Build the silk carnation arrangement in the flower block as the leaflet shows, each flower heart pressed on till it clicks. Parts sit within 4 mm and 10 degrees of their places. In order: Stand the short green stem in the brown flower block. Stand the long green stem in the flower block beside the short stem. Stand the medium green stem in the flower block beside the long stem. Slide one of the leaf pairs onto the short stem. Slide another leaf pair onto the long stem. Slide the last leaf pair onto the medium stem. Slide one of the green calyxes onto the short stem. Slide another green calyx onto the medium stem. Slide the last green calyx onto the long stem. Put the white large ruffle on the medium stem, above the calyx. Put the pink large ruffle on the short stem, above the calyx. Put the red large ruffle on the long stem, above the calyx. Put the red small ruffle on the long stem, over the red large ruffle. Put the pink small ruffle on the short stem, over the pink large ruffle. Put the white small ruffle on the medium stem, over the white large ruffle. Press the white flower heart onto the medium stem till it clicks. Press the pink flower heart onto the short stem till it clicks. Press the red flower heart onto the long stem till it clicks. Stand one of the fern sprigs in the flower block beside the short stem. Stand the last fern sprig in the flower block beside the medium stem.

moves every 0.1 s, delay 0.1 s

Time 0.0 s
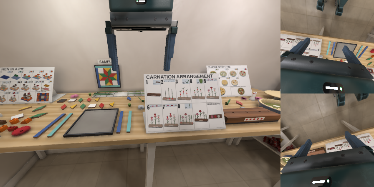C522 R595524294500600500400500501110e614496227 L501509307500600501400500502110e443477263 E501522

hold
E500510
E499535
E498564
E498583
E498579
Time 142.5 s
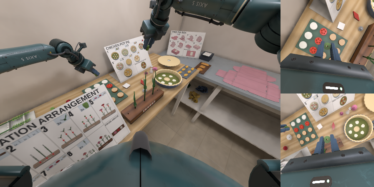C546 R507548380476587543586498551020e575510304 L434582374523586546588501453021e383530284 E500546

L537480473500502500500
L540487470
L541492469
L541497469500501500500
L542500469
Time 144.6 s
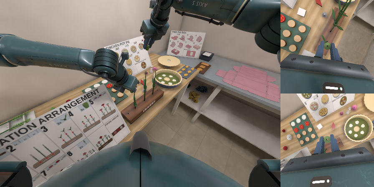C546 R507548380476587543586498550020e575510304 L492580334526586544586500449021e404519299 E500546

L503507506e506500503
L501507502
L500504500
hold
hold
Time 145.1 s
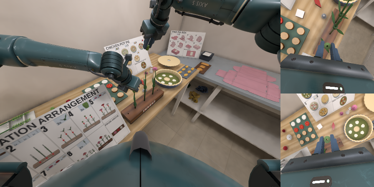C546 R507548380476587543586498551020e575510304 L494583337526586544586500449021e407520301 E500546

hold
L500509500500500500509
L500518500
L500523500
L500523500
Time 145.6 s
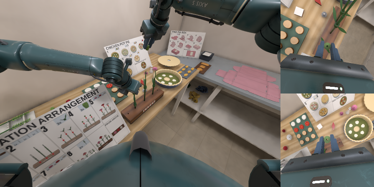C546 R507548380476587543586498551020e575510304 L494588337526586544586500449021e407522301 E500546

L500518500
L500511500
hold
hold
L500501499
hold
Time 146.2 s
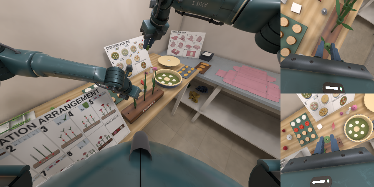C546 R507548380476587543586498551020e575510304 L494595337526586544586500449021e408527303 E500546

L500501500500500500519
hold
hold
hold
hold
hold
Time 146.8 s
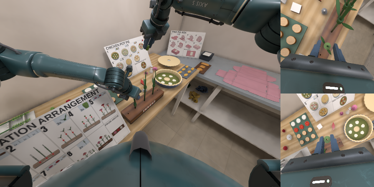C546 R507548380476587543586498551020e575510304 L494595337526586544586500449040e408527303 E500546

R501501499 L500498499
R505507493 L497490495
R511515487 L495480492e494486494
R518524479 L495468496e492479491
R523532473 L496459504
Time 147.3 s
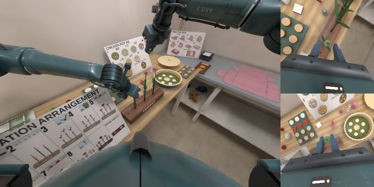C546 R511552376476587544586498550020e580510303 L492589335526586544586500449040e406524301 E500546

R525535471 L497455513
R524533472 L495455520
R519526477499499500500 L485460521
R513519484 L472466518
R505510492 L459479512e472498478
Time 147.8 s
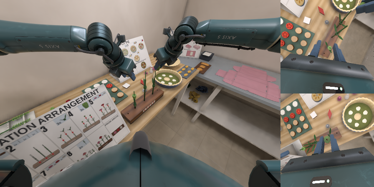C546 R523568362476587544586498551020e598515296 L487565343526586544586500449040e402514296 E500546

L451492506e467504474
L448498503
L447500501
R501500500 L448500501
L448500501
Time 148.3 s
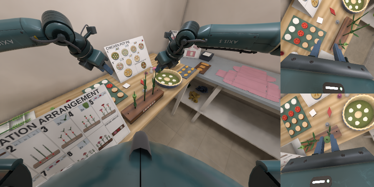C546 R524570361476587543586498551020e600517295 L460562346526586544586500449040e384518281 E500546

L447501501
L447501501
L448500501e485510472
L448500501e488508474
L448502501
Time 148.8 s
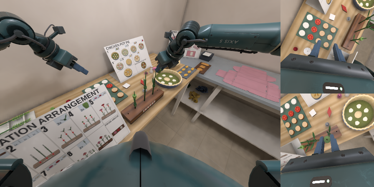C546 R524570361476587543586498551020e600517295 L431561347526586545586501449040e372526264 E500546

L448504501500500501500
L449508499
L450512498
L452518497
L453522496
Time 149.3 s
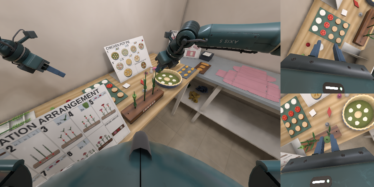C546 R524570361476587543586498551020e600517295 L402566347525586545586501449040e367532252 E500546

L456527495
L459532494
L463536493
L466538492
L468540492
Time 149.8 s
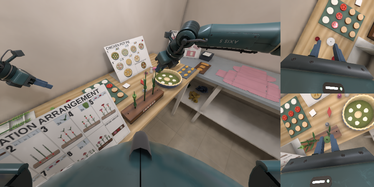C546 R524570361476587543586498551020e600516295 L379583344525586545586501449040e365537244 E500546

L469541491
L470541491
L470541492499500500500
L470541492
L471538492
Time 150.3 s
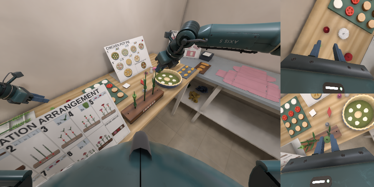C546 R524570361476587543586498551020e600517295 L362606339525586544586500449040e365539243 E500546

L478530493
L485521496
R500500500 L492511498
hold
hold
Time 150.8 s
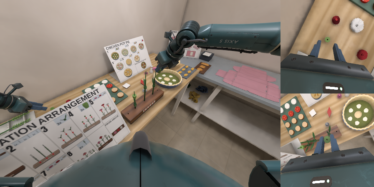C546 R524570361476587543586498551020e600516295 L353618337525586544586501449040e366542248 E500546

hold
hold
R496501508
R492502515
R492504515
R494505511501500500500
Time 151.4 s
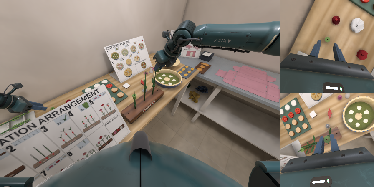C546 R522571365476587543586498551020e597517297 L353618337525586544586501449040e366542248 E500546

R497506506
R499507502
R500505500
hold
hold
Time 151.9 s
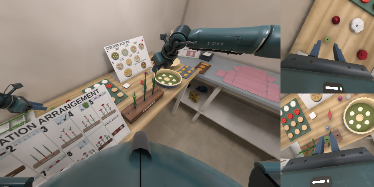C546 R520574367476587544586498551020e595519299 L353618337525586544586501449040e366542248 E500546

R500510500500500500509
R500520500
R500524500
R500522500
R500517500
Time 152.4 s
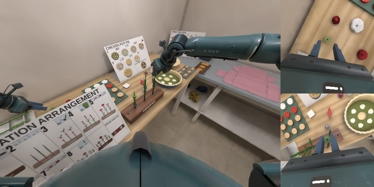C546 R520582367476587544586498551021e595522300 L353618337525586544586501449040e366542248 E500546

R500510500
R500505500
hold
hold
R500501500500500500519
hold
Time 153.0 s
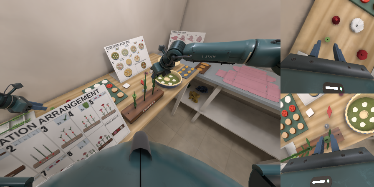C546 R520585368476587544586498551021e595524300 L353618337525586544586501449040e366542248 E500546

hold
hold
hold
hold
R502494497 L500500500500502500500
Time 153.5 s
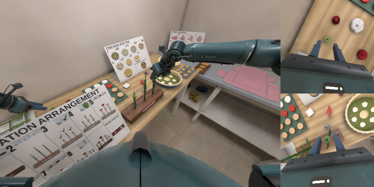C546 R520586367476587544586498551040e595524300 L353618337525586544586501449040e366542248 E500546

R504485493 L499500500500506500500
R506482484500497500503e513488489 L499500500500510500500
R506487471500492500500 L498500500500514500500
R504496463500487500506 L498500500500514500500
R502505461499483500500 L499500500501511500500
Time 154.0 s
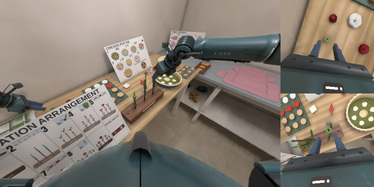C546 R523580358472586542581498558046e601521296 L353618337532586539576501435040e367542252 E500546

R498511460499481500505 L499500500501507500500
R493514458500482500500
R486516456500483500505e506505495
R479518456499484500500e498504502
R472518458500485500505e493504508 L500500500
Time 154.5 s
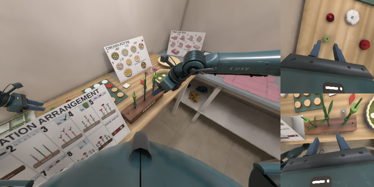C546 R519586335460587530558498582056e610524289 L352618337535586537570501429040e368543256 E500546

R469518459500486500500
R467518460499487500505
R467518461499488500500
R467517461500488500504
R467517461500488500500e470509520
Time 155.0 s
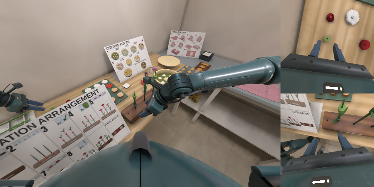C546 R502596313454587519535498594070e601528297 L353618337535586537571501429040e368543255 E500546

R468518461500488500505e466510520
R468518461500488500500e464514519
R473514467500490500500e469515515
R480511475500493500500e475513510
R488506485500495501500e486507505
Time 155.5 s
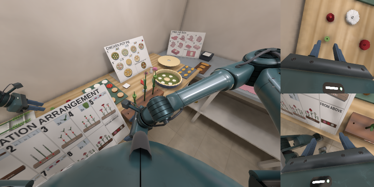C546 R485605293451587510515498599076e583535307 L353618337535586537571501429040e368543255 E500546

R495503494
R499501499500499500503
R500500500
hold
hold
hold
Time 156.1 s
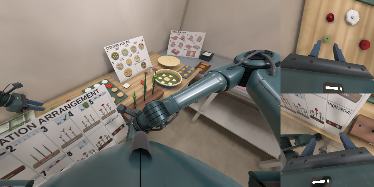C546 R483606290451587508512498599079e579536309 L353618337535586537571501429040e368543255 E500546

L502507503
L505514506499500500500
L507516508
L507516508
L506515507
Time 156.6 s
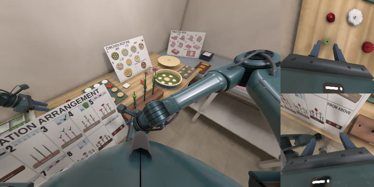C546 R483606290451587508512498599079e579536309 L355623339535586536571501429040e369545259 E500546

L506512506
L504511504
L504509504
L502506502
hold
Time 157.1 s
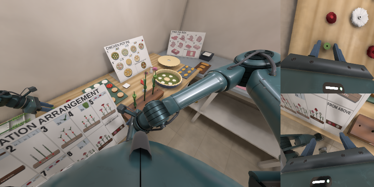C546 R483606290451587508512498599079e579536309 L358630342535586536571500429040e371549263 E500546

hold
L500499500500500500473
hold
L500500500
hold
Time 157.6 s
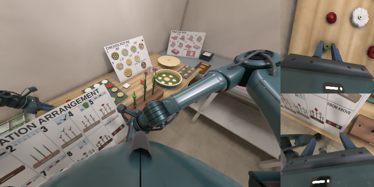C546 R483606290451587508512498599079e579536309 L358630342535586536571500429022e371549263 E500546

hold
hold
L500500500500500500492
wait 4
L502490501
L506479501
L518471503500499500500
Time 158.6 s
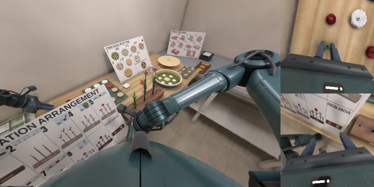C546 R483606290451587508512498599079e579536309 L358627342535586536571501429020e371548262 E500546

L531470505500498500500
L540472506500497500500
L544474506500497499500
L545475507500497499500
L545475507500497500500
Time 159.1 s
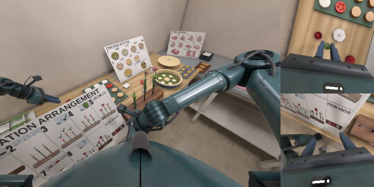C546 R483606290451587508512498599079e579536309 L377611345533586538574501433020e367541253 E500546

L545475507500497500500e500492500
Re500499499 L545475507500497499500e501491504
L546475507500497499500
L545476506500497500500
L545475507500497500500
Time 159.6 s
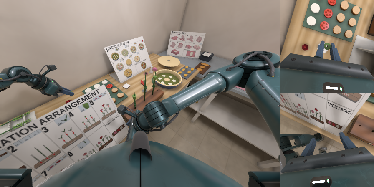C546 R483607290451587508512498599079e579537309 L402598348531586540578501437020e367538254 E500546

L545475507500497499500
L545476507500497499500e508487520
L545475507500497500500e509486522
L545474507500497500500e511487524
L545476506500497500500
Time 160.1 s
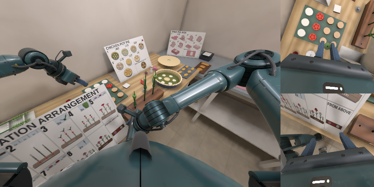C546 R483606290451587508512498599079e579536309 L427583352529586542581501441020e371532263 E500546

L545476506500497500500
L545476506500497499500
L546477505500497499500
L547478504500498500500e525480528
L548480501500498500500e527479526
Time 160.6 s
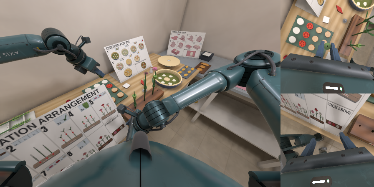C546 R483606290451587508512498599079e579536309 L452571355527586543584500446020e380524278 E500546

L548483499500498500500e529481525
L549485496500498500500
L550486494
L550489492
L550491490500499499500
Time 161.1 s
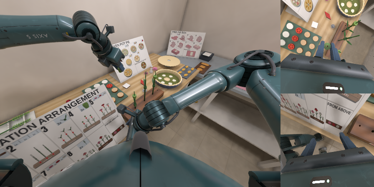C546 R483606290451587508512498599079e579536309 L480562352526586544586500449020e397514292 E500546

L549494488e537484515
L546495487e536487513
L536496489e529492510
L525498493
L512499496
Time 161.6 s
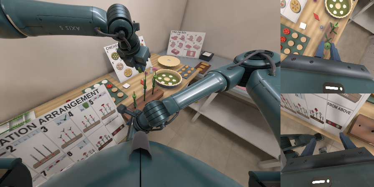C546 R483606290451587508512498599079e579536309 L503559346526586544586500450020e415507300 E500546

L504500498
L500500500
hold
L500501502
L504501508
L508502514
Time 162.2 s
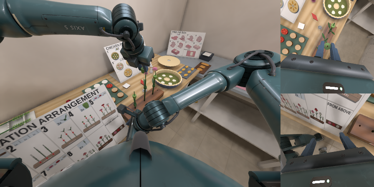C546 R483606290451587508512498599079e579536309 L505559346526586544586500449020e418507301 E500546

L509505515
L507506512
L503507506
L501507502
L501505500
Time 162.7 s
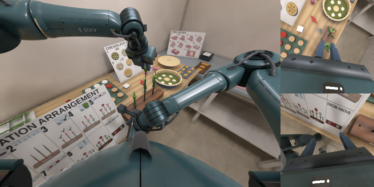C546 R483606290451587508512498599079e579536309 L509562352526586544586500449020e423509304 E500546

hold
L500500499500500501500
hold
hold
L500509500500500500509
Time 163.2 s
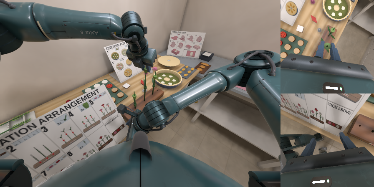C546 R483606290451587508512498599079e579536309 L509563352525586544586500449020e423510304 E500546

L500518500
L500523500
L500523500
L500518500
L499511500
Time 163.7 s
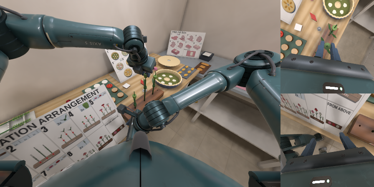C546 R483606290451587508512498599079e579536309 L509572352525586544586500449021e424514306 E500546

L500505500
hold
hold
hold
L500501500500500500519
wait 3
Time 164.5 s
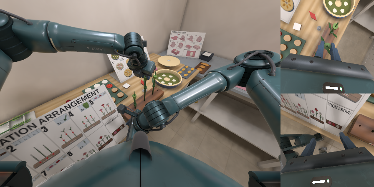C546 R483606290451587508512498599079e579536309 L509575352526586544586500449021e424515306 E500546

hold
hold
hold
hold
L498494498
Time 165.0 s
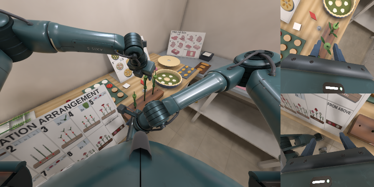C546 R483606290451587508512498599079e579536309 L509575352525586544586500449040e424515306 E500546

L495485493
L493476490500503500500e489485491
L493469490500507500500
L482473492500509500504
L464486495500508500500
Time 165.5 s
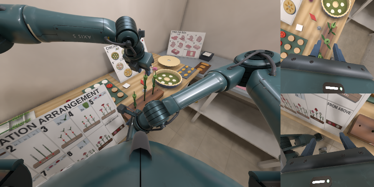C546 R483606290451587508512498599079e579536309 L505563348529586542582501443040e419510303 E500546

L451496497500507500503
L448500497499506500500
L448501497499505500503
L448501498500505500500
L448501498500505500503e463512469
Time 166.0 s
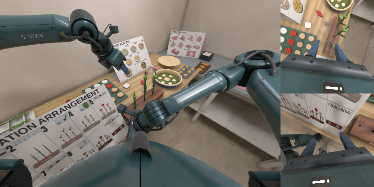C546 R483606290451587508512498599079e579536309 L479561346533586539575501434050e395515292 E500546

L448500497499505500500
L448500497500505501503
L448501497500505501500
L448504497499505500503
L449507498499505500500
